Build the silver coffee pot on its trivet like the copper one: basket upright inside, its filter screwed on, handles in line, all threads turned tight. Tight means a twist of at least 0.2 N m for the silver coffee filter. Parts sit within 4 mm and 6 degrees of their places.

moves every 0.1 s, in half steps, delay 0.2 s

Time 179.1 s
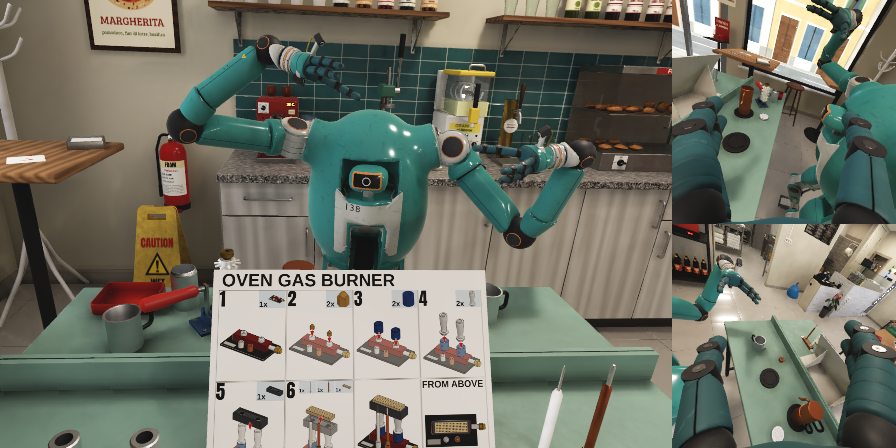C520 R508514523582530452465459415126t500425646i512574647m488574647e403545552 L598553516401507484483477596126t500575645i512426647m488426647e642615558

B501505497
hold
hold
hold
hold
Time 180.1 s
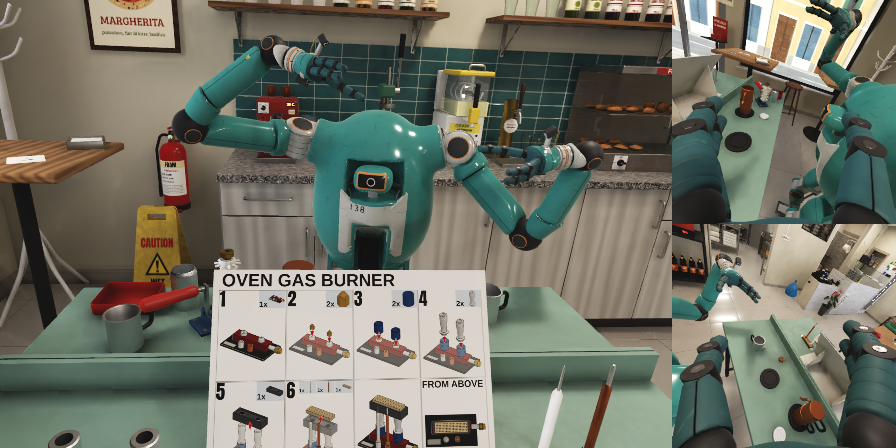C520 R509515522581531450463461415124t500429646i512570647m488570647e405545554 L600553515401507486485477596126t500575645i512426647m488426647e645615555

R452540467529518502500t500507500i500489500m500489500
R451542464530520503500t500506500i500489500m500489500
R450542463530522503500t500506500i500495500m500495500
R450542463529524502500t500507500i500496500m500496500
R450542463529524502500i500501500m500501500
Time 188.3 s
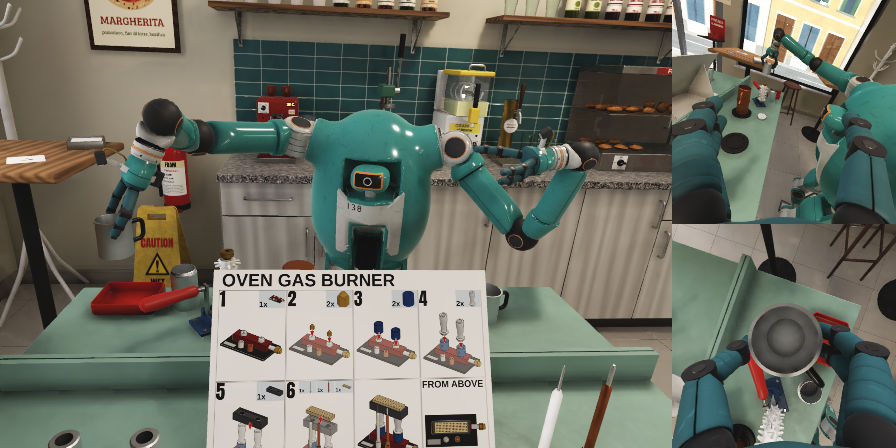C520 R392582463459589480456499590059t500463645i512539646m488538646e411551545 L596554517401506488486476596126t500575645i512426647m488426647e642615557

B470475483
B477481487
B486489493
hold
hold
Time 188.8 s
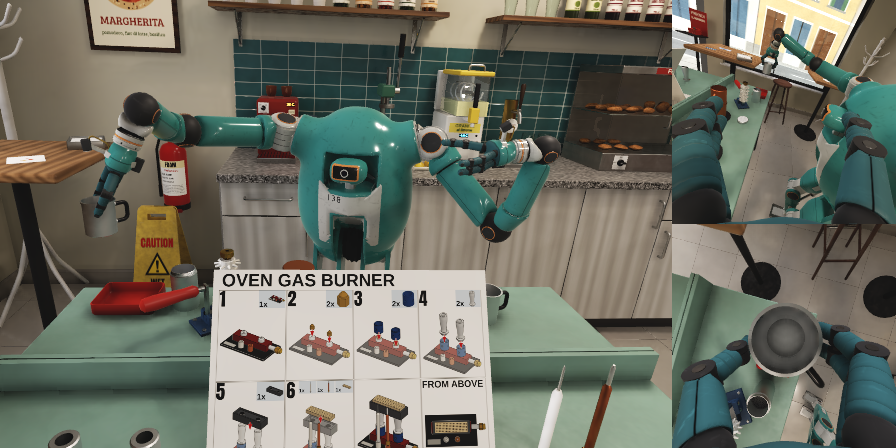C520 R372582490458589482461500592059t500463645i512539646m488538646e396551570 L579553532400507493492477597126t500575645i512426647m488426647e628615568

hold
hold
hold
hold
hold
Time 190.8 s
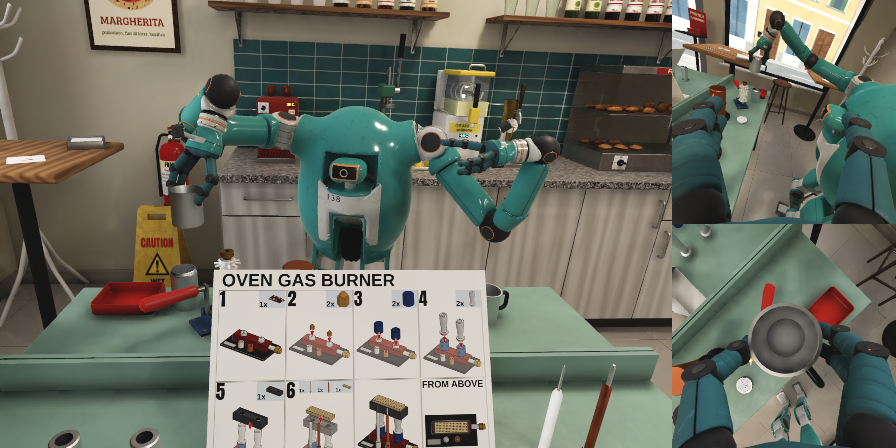C520 R428571480473590464419499559059t500463645i512539646m488538646e407548560 L579553532400507493492477597126t500575645i512426647m488426647e627615569

R599502495500470500500
R597516503500470500500e527506481
R593528510501470498500e522512485
R590538516501470498500e520520484
R590546520500470500500
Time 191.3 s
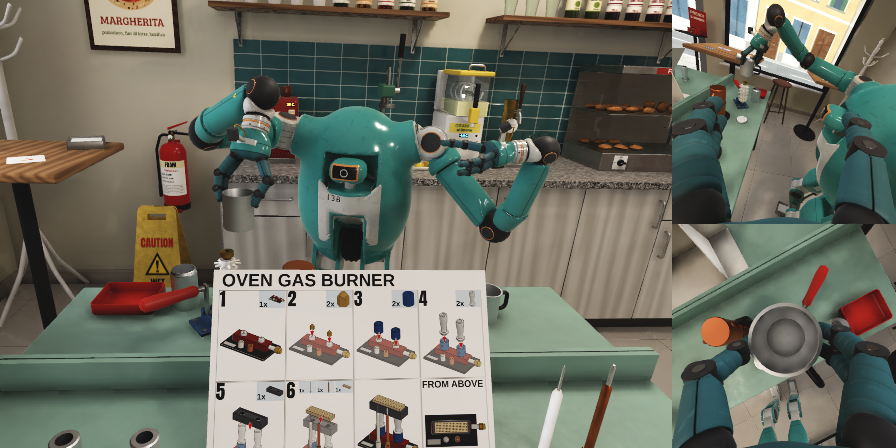C520 R455572478484590459406499534059t500463645i512539646m488538646e416549552 L579553532400507493492477597126t500575645i512426647m488426647e627615569

R589554522502470501500
R589550522500472500500
R588554524501472498500
R589554524501470498500
R588552524502470501500
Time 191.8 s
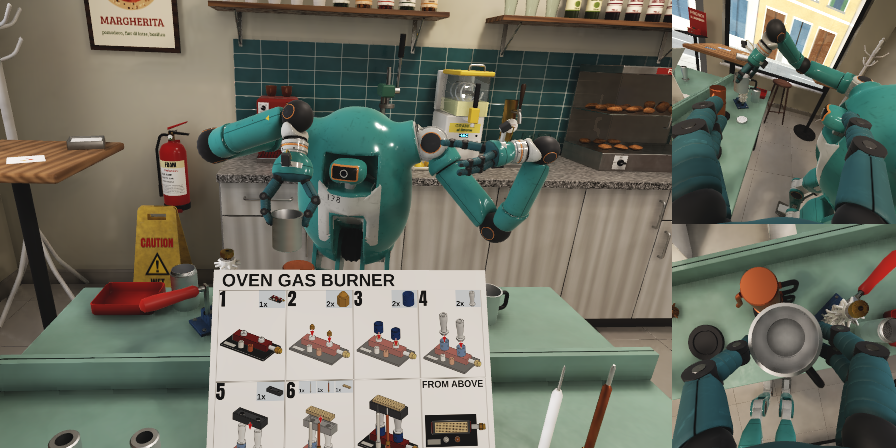C520 R481586484496590456400499506059t500463645i512539646m488538646e423556548 L579553532400507493492477597126t500575645i512426647m488426647e627615569

R588552524502470501500e537524486
R589552522501472498500e538524489
R589554522501472498500e543528489
R588554524500470500500e547530490
R588554524500470500500e549530490
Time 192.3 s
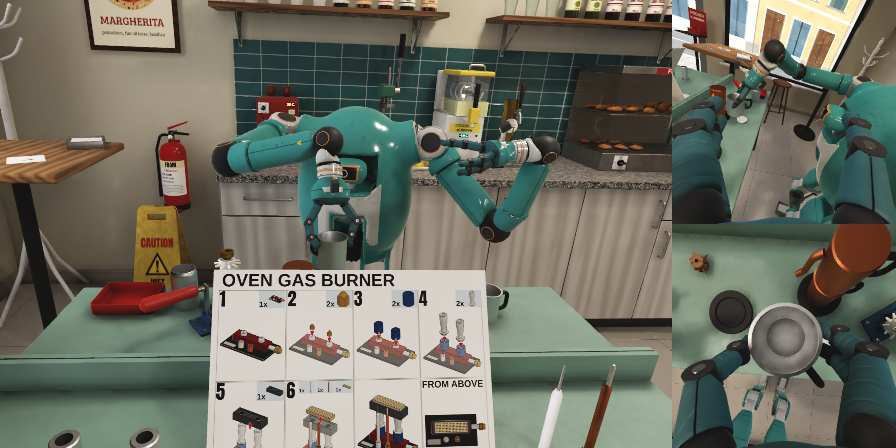C520 R506600490509590458402500478059t500463645i512539646m488538646e433565544 L579553532400507493492477597126t500575645i512426647m488426647e627615569

R586550523500472500500e550526493
R573544517500476500500e544522495
R558534516501480498500e536516497
R532520509
R510504503500496500500
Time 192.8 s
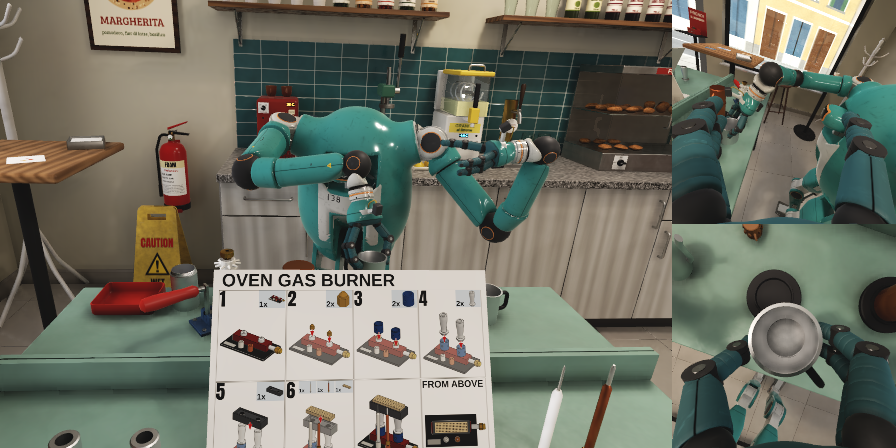C520 R528614496519591462411500454059t500463645i512539646m488538646e446572542 L579553532400507493492477597126t500575645i512426647m488426647e627615569

hold
hold
hold
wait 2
R503500490
R509502480498500499500
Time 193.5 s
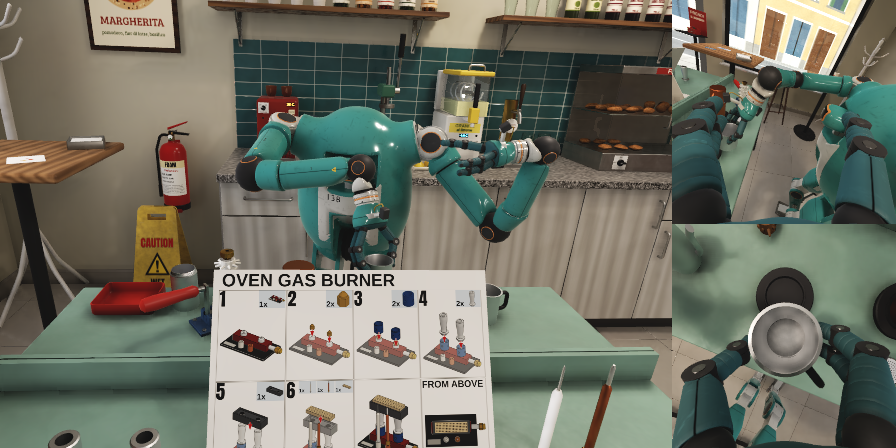C520 R531615496521591463413500451059t500463645i512539646m488538646e449573542 L579553532400507493492477597126t500575645i512426647m488426647e627615569

R519504465
R526508453497500496500
R528510449
R526514453497500498500
R520518463
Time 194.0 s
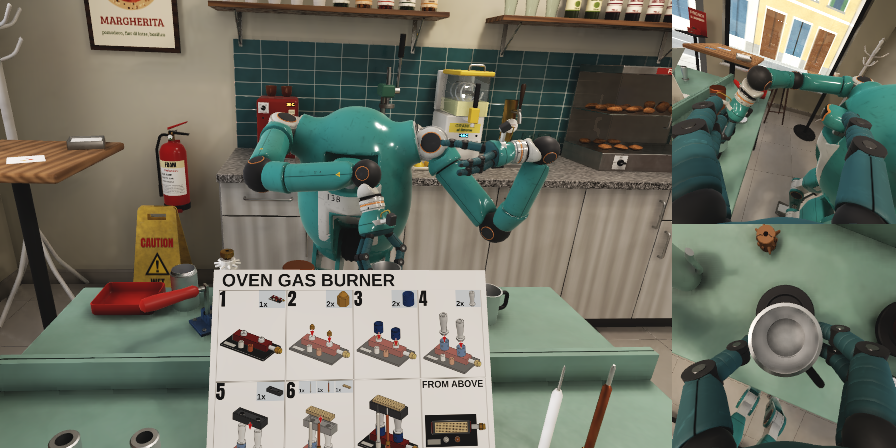C520 R535617488522590462413501451059t500463645i512539646m488538646e454573541 L579553532400507493492477597126t500575645i512426647m488426647e627615569

R514522476
R508522486
R504520493
R502516497
R500510500
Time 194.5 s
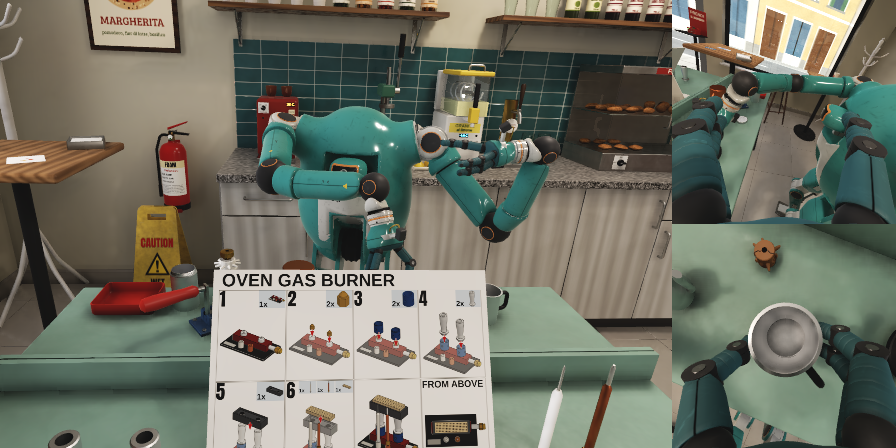C520 R540623480523589461413501451059t500463645i512539646m488538646e462574541 L579553532400507493492477597126t500575645i512426647m488426647e627615569

hold
R498506499
hold
hold
R500500500500500500500
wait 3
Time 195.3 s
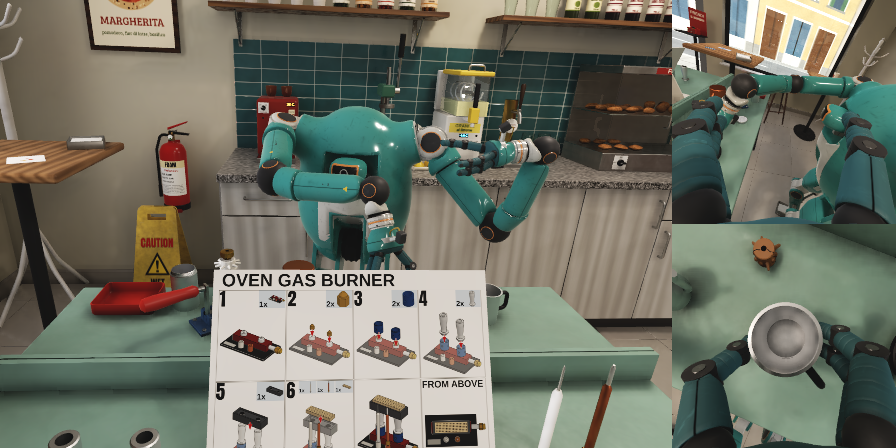C520 R540624480523589461413501451059t500463645i512539646m488538646e463575541 L579553532400507493492477597126t500575645i512426647m488426647e627615569

R500500500
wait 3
Rt500517497m500486498 L500498500t500499500i500501500m500501500
Rt500508499i500493499m500493499 L495486497504500497500t500491500i500509500m500509500
Rt500499500i500501500m500501500 L488468493510498494500t500488500i500512500m500512500
Rt500499500i500502500m500502500 L476442489520498488500t500489500i500511500m500511500
Rt500498500i500503500m500503500 L465420485527496485500t500492500i500511500m500511500
Rt500497500i500504500m500504500 L460410482530494483500t500493500i500511500m500511500
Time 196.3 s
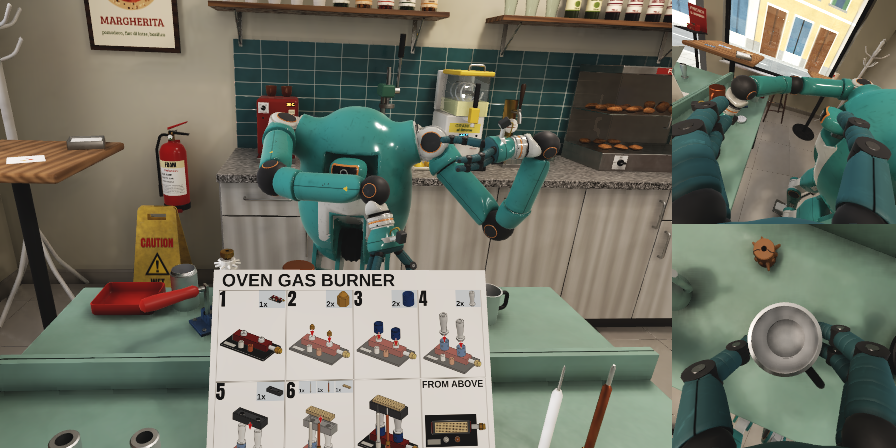C520 R540624480523589461413501451060t500461645i512539646m488539646e463575541 L578550531401509493491474596116t500567646i512434647m488434647e629611566

Rt500490500i500508500m500508500 L456408480532492483500t500494500i500511500m500511500
R496494503t500487500i500510500m500510500 L449416476532490483500t500494500i500511500m500511500
R492486510t500490500 L441432474532490483500t500494500i500504500m500504500
R485468519500502500500 L432448469532488483500t500493500i500504500m500504500
R476454528498504499500t500505500i500496500m500496500 L424464464530486483500t500496500i500500499m500500499
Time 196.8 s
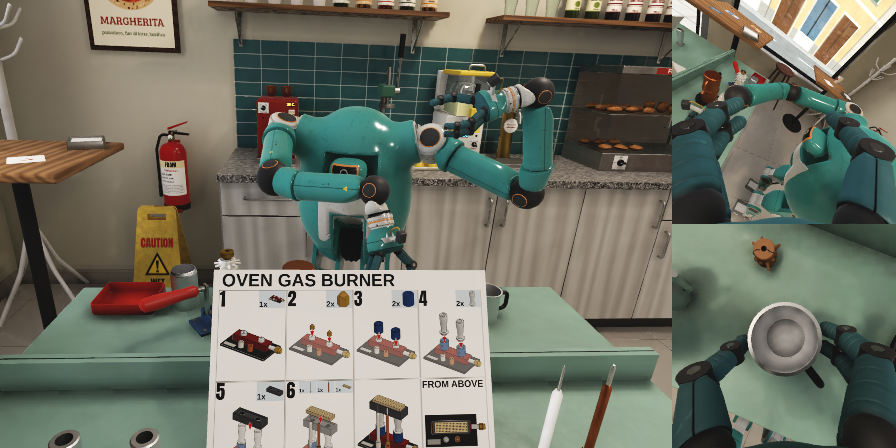C520 R540623480523589461413501451078t500452645i512547647m488547647e462575541 L566527526404527494480450584089t500556646i512450647m488450647e639579553

R458454534493508501500t500508500i500496500m500496500 L414480461530486483500t500496500i500507500m500507500
R440466538488512500500t500505500i500497500 L404490458530486483500t500500499i500501500m500501500
R422482541484516500500t500503500i500498500m500497500e413506513 L398498457528484483500t500499499i500502500m500502500
R407494544479520500500t500508500i500493500m500492500e405512523 L396500456528484483500t500488499i500508499m500508499
R401500546478522499500t500498500i500498500m500498500e406518530 L398500457529484482500t500497500i500499500m500499500
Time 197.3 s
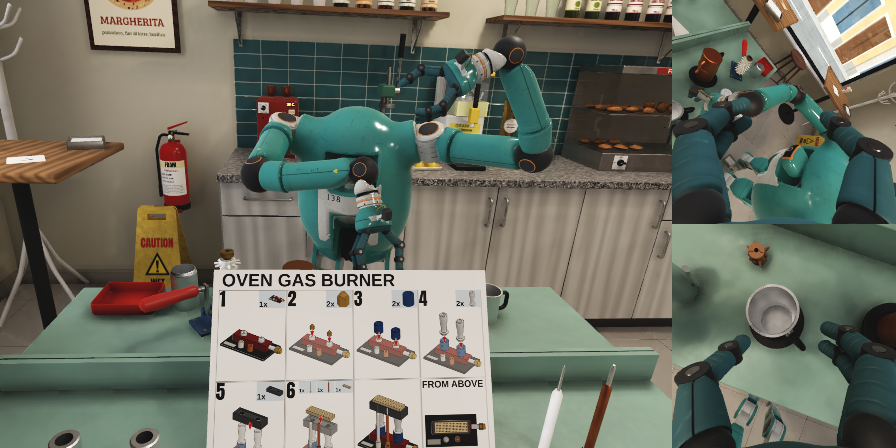C520 R530613487520587455410498456076t500454645i512548647m488547646e450574542 L544518516411546494461433563077t500549646i512456647m488456647e632552542

R404500545476522498500t500507500i500493500m500494500e414520535 L400500458526482482500
R403502547475522500500t500496500i500502500m500503500e421536543 L398502457526480482500
R404500545477522501500e430552552 L400502458524478481500
R402500540477522501500e438568562 L407510462524478481500
R400500531475522500500e445578575 L418524466524478481500
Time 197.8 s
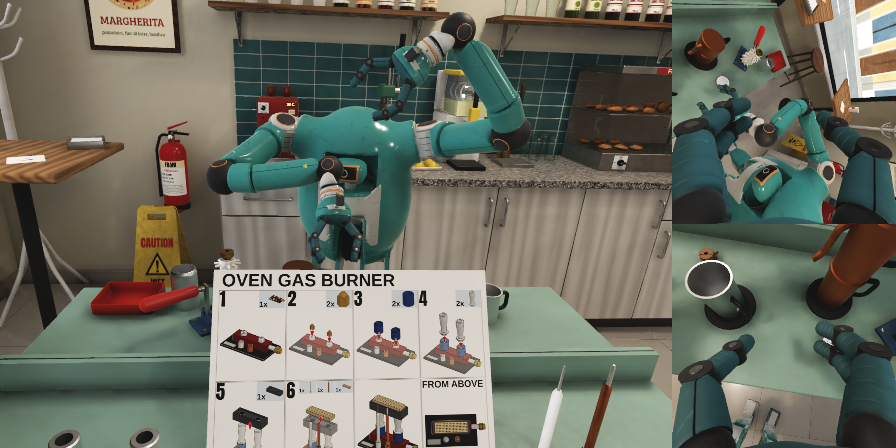C520 R504612500510574433403491477067t500458645i512542647m488542647e425580551 L517518505422562495441428535073t500546645i512456647m488456647e608536529

R400504520475524500500e451580585 L433544472521476482500
R399502508474524502500e458576591 L448556478520476481500
R401502497474522502500e465568595 L463574484521476482500
R399502488475522500500e473564597 L473592487521474482500
R397502479475524500500e481556592 L480600491519474483500
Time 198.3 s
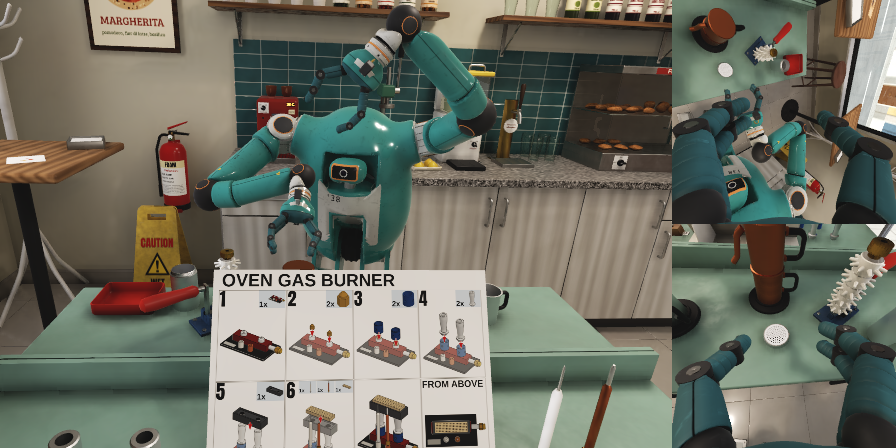C520 R475611507493556417401489501074t500454645i512545647m488545647e410600573 L496527496436577496423436505075t500546645i512455647m488455647e585528525

R395502474475524500500e487546585 L485604494517472482500
R396502472475522500500e494538577 L487604495515472481500
R396502472474522502500e504538571 L485606494515472481500
R398504473472524501500e516540562 L483606493515472481500
R402502475475522500500e522538551 L485604494515472481500
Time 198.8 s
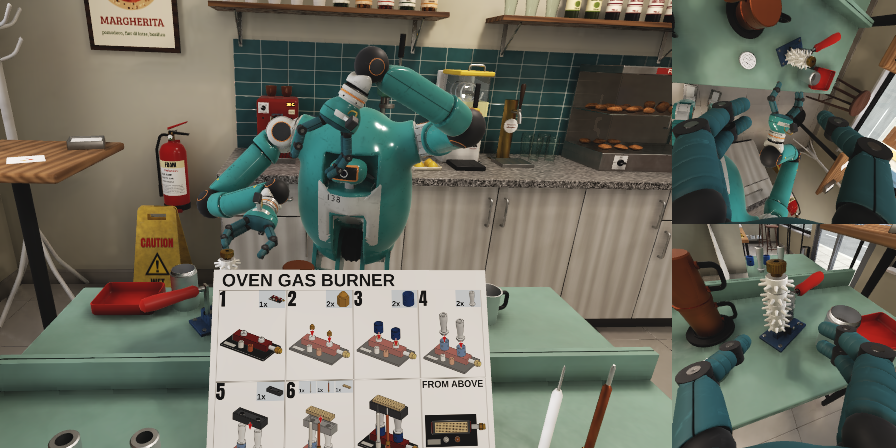C520 R446611501475536410403492524074t500454645i512545647m488545647e405614597 L490554494452588496416453474075t500546645i512455647m488455647e580536523

R414502477478518499500e531536538 L485604494513470480500
R432502483482516499500e538536526 L486606492511470481500
R464502491e527524513 L485606494509470480500
R490502497 L485604494509470480500
L485604494508468482500
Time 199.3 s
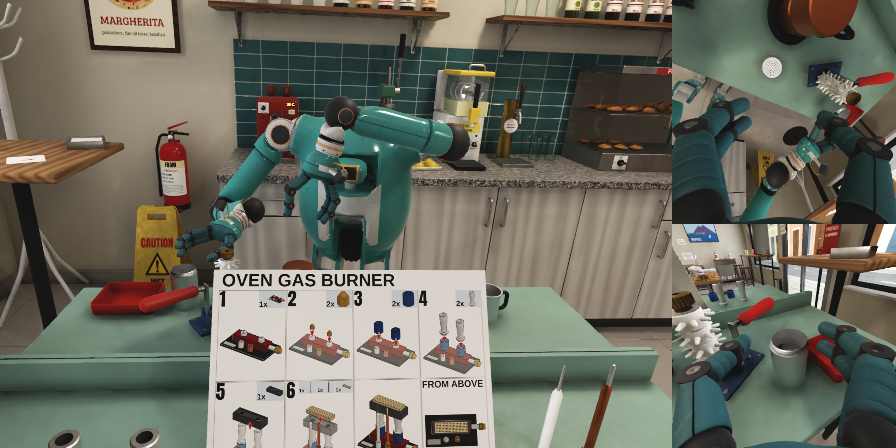C520 R421611495457517411410500543074t500454645i512545647m488545647e412624609 L486584492470595498420474445075t500546645i512455647m488455647e571545521

L483604493506468481500
R502500501 L483604493504470480500
L486600492503470481500
L488586493502474485500
L490566494501480487500
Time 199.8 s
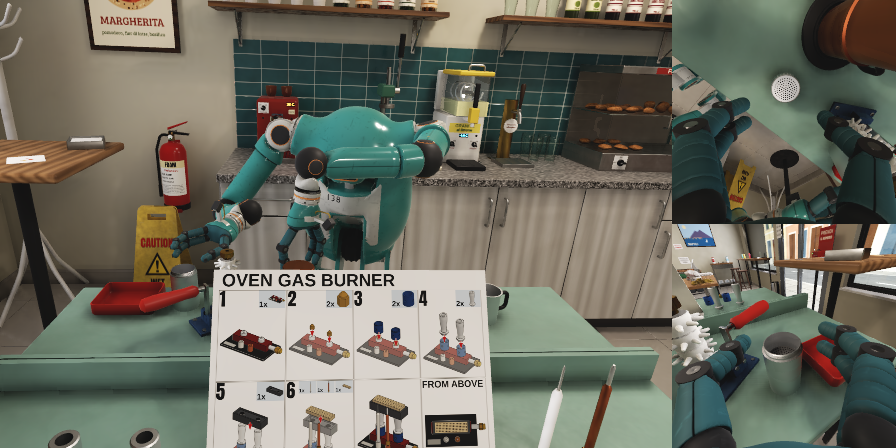C520 R419612495457516411410500544074t500454645i512545647m488545647e413625610 L482614490490600500437494422075t500546645i512455647m488455647e555556523

L494538499499488493500
hold
hold
hold
hold
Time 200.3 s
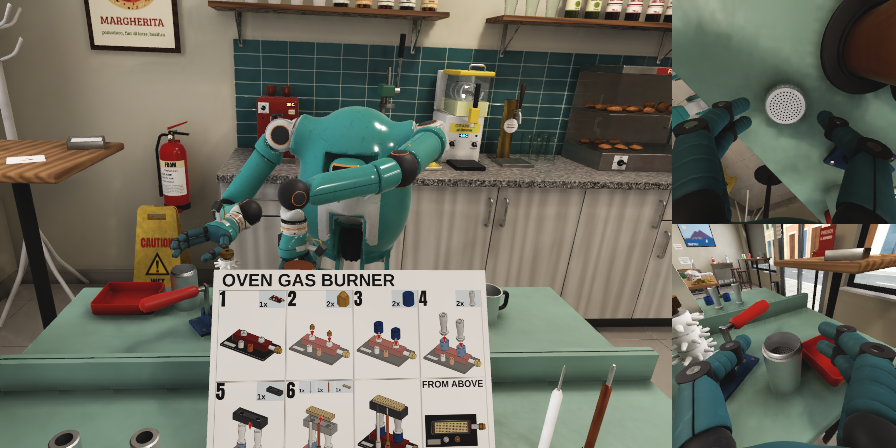C520 R419612495457516411410500544074t500454645i512545647m488545647e413625610 L480629490500600500450500413075t500546645i512455647m488455647e544563528

hold
hold
R499508493 L497516498
R500520488 L492532498
R496540482500502500500e535524503 L494538499499500497500
R494552478e544530506 L497532501t500496500i500504500m500504500
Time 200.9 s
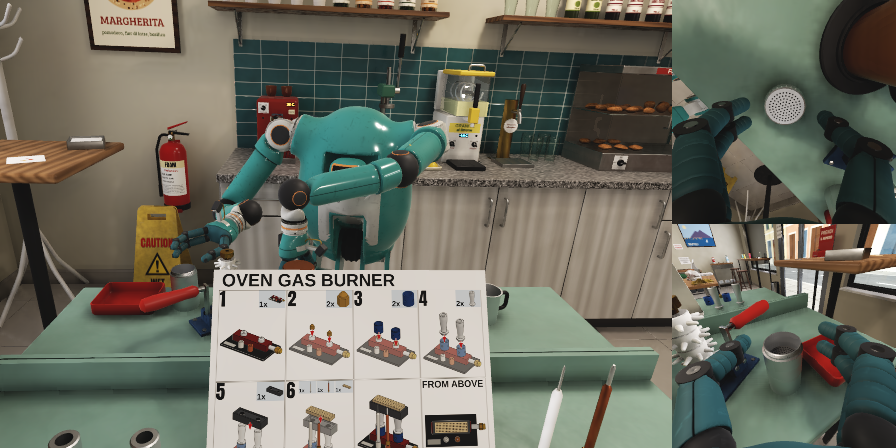C520 R419612494457516411410500544074t500454645i512545647m488545647e413625610 L480630489500600500450500413075t500546645i512455647m488455647e544564528

R491560479e540526506 L500524500t500488500i500512500m500512500
R491562479e546526507 L500514500t500488500i500512500m500512500
R494554483e552526506 Lt500488500i500512500m500512500
R495540488t500504500i500496500m500496500e545522505 Lt500499500i500505500m500512500
R495526493t500512500i500488500m500488500 Lt500492499i500507499m500504500
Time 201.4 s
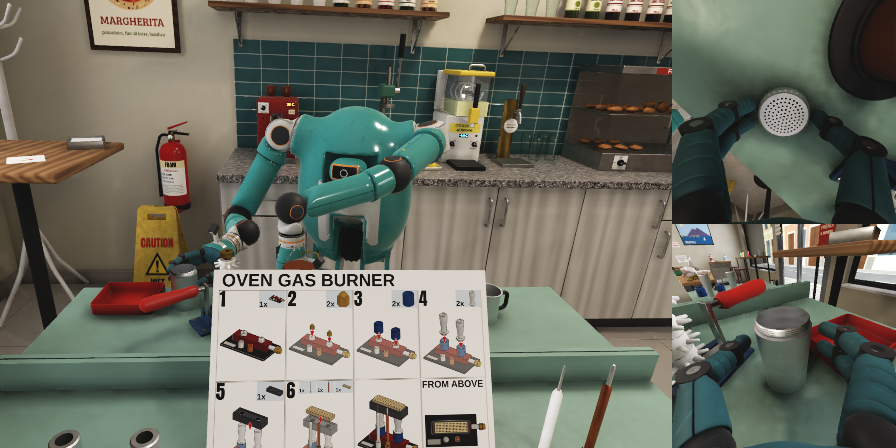C520 R418626489456516412411500545074t500454645i512545647m488545647e424631611 L479637490501600500450501414059t500537645i512463647m488460647e540567530

R496514495t500512500i500488500m500488500 Lt500482495i500514497m500510498
Rt500512500i500488500m500488500 L499506497t500473492i500520495m500515497
R501500498498500499500t500501500i500499500m500499500 Li500521495m500516497
Rt500511498i500494499m500493499 Lt500475492i500524494m500519496
Rt500520495i500486497m500486497 Lt500475493
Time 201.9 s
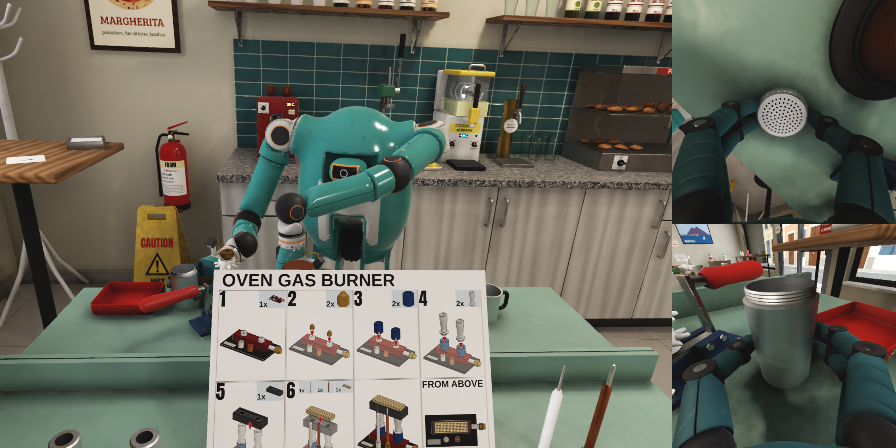C520 R417633487456516412411500545055t500463646i512536647m488536647e430634611 L479637490501600501450501414052t500534645i512465647m488465646e540567530

R498498499t500525493i500482496m500481496 L499504497
R498488499 L499496497
R500474500t500526492i500479495m500478495 L499482497
R500450504499498502500t500525493 L497458501
R499426511496496503500e467484498 L492436510496498503500
